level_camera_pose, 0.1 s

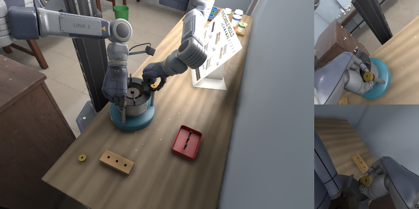R -77 480 388, -1 100 0, 0 0 -100, 12, tips 15 28 124, 15 65 125, 7 45 63, -10 43 56, -22 42 51. L 34 479 488, 0 100 0, 87 0 -49, 12, tips 15 -28 124, 15 -65 126, 7 -45 62, -10 -43 56, -22 -42 51. Base. Camera 649, 8 77 63, 100 -10 0
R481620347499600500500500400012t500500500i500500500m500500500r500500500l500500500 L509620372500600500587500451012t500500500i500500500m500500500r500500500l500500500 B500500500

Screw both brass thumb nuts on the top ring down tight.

R481620347499600500520500402015t500498500i500503500 L509620372500600500595500468015t501502500i501497500m500501501l501500500
